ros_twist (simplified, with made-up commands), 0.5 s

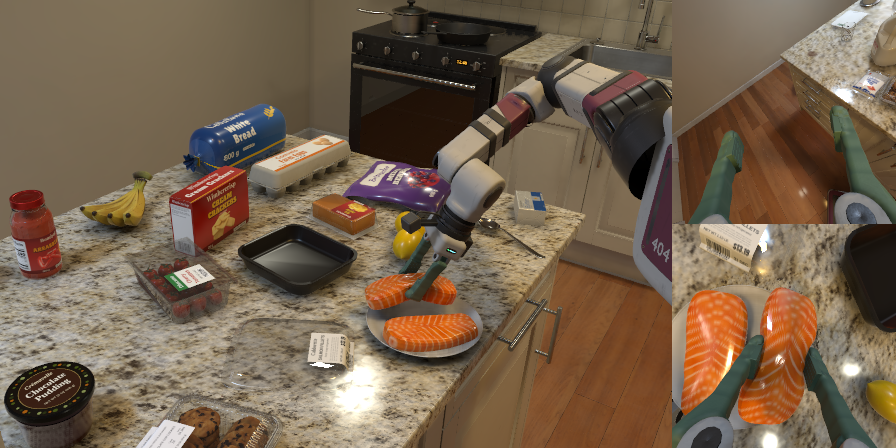R 278 -420 71, 44 -10 -89, -7 -99 8, 44. L 305 300 456, 77 29 -57, 32 -95 -5, 100. Camera 606 526 709, -17 -87 -47, -98 19 2

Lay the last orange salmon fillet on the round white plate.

right_twist: {linear: {x: -0.021, y: 0.008, z: -0.071}, angular: {x: -0.04, y: 0.06, z: 0.02}}
right_gripper: {position: 0.040}
left_twist: {linear: {x: 0.000, y: 0.000, z: 0.000}, angular: {x: 0.00, y: 0.00, z: 0.00}}
left_gripper: {position: 0.100}
